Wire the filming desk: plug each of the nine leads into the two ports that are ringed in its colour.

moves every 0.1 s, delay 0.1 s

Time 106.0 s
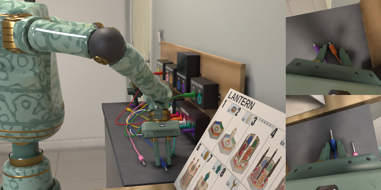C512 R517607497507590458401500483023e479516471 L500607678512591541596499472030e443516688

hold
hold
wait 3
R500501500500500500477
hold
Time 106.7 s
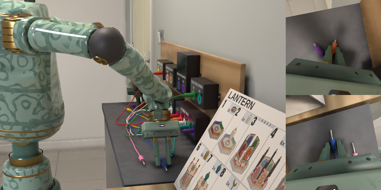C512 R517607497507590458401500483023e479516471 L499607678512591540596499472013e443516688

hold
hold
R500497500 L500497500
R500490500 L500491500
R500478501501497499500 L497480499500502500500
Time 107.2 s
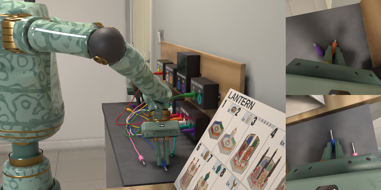C512 R517607497507590458401500483013e479516471 L500607678512591540596499472013e443516688

R500466502501492498500 L491469497499505499500
R499456502501487497500 L485459495499508497500
R499447503501483496500 L481452494498511496500
R499442505501480496500 L479448493498513496500
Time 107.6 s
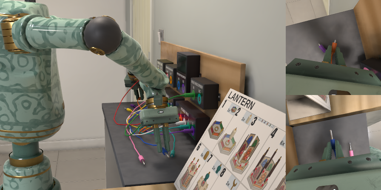C512 R517594498514591461404503472013e476507466 L497595676517591539594497466013e437508693

R500441507502479496500 L479447492498514496500
R500443512502478496500 L480448489498515496500
R499448519503477495500 L482449483497516496500
R499458529504476495500 L486454472496518496500
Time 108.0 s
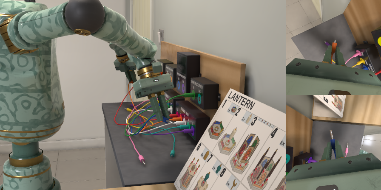C512 R517570501531590470417510445013e467495457 L488573673531590531584489447013e421498701

R500469539504476496500 L494463459495520495500
R500479549504476496500 L502476449495520495500
R500489557505476497500 L510489443495518496500
R499496562506476497500 L514498440495517497500e535491484
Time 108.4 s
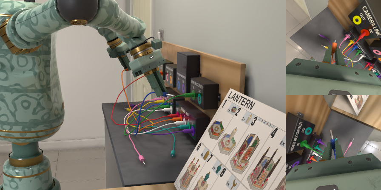C512 R516556516545589488442519421013e465490457 L485557657544589516566480428013e415494703

R499500564506477498500 L516502439495516497500e540493479
R498502564506477498500 L518503440494516497500e539498478
R498504564506477498500 L520504441494516497500e538502477
R498506564507477499500 L524504443494516497500
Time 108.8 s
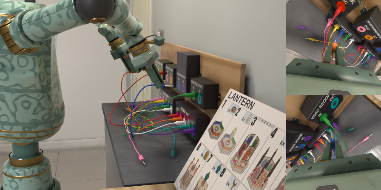C512 R516555543548587510472526408013e474490468 L491557633549587500547473416013e430491695

R498509564507477500500 L530504446494516498500
R499510558506479500500 L534504455494515498500
R501511549505482500500 L534505467495513498500
R503511535504486500500 L528506480497510499500
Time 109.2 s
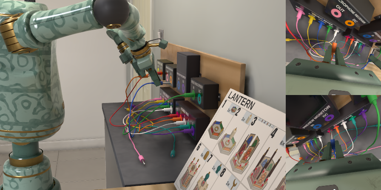C512 R515558568541585532503534406013e482494481 L503559611549585482527466410013e445494684

R506510520503491500500 L520506490498506499500
R507508507 L512506497499503499500
R505504502501499500500 L505504499499502500500
R502501500500499500500
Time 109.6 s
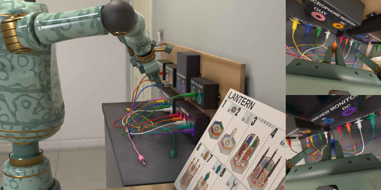C512 R517562578536584541516537409013e485499486 L512562606548584475517463409013e449498680

L500500500
hold
hold
R499500500
R501500500 L500499501
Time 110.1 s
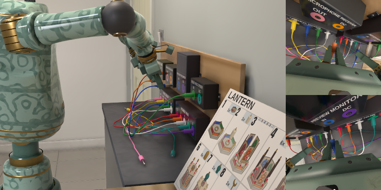C512 R518562578535584541517537409013e485499486 L513562606548584474517462409013e449498680

R505500500500500501500 L502498501
R509499501 L506497502
R512499502 L511498502
R513499503500499500500 L513499502
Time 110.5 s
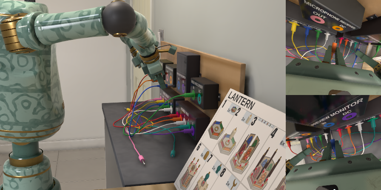C512 R520562579534584541517538409013e485499487 L514562607548584474517462409013e449498680

R513499503 L513499502
R510499501 L509499502
R505499500 L504499501
L501500500500500499500
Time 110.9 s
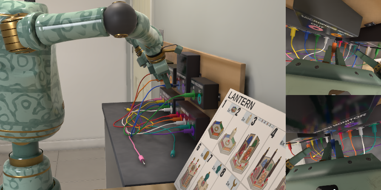C512 R525562580534584542518538409013e486500489 L519561608548584474517462409013e451499679

hold
hold
hold
R504500501 L504499501
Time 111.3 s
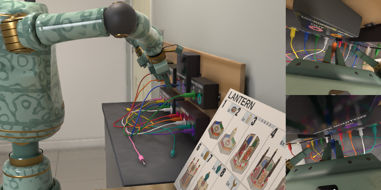C512 R525562580534584542518538409013e486500489 L519562608548584474516462409013e451499679

R509500501 L509499502
R512499501500501499500 L511500502
R513500501 L511500503501500500500
R513499501 L511500503
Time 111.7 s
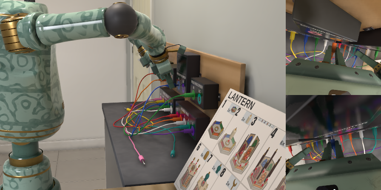C512 R528562580534584541518538409013e487500490 L523562608548584474516462409013e452499678

R515499501500500498500 L513499503500500499500
R518500501 L516498504500500497500
R519500501501501497500 L516498504
R515499500 L512497504
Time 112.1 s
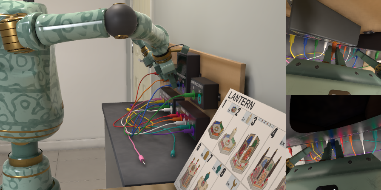C512 R531562581533585542518537409013e487501492 L525562609547584473515463409013e453500676

hold
hold
R506499500500501498500 L505498502500499498500
R500500500500501499500 L500499500
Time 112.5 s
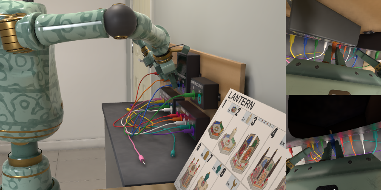C512 R531562581533585542518538409013e487501492 L525562609546584473515463409013e453500676

R499500500 L499499500500499499500
L499499500
hold
hold
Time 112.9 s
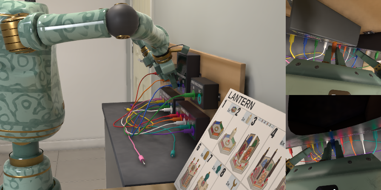C512 R531562581534584542518538409013e487501492 L525562609547584474516462409013e453500677

hold
R499499499
L498499500
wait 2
R499499499499500500510 L498499500500500500510
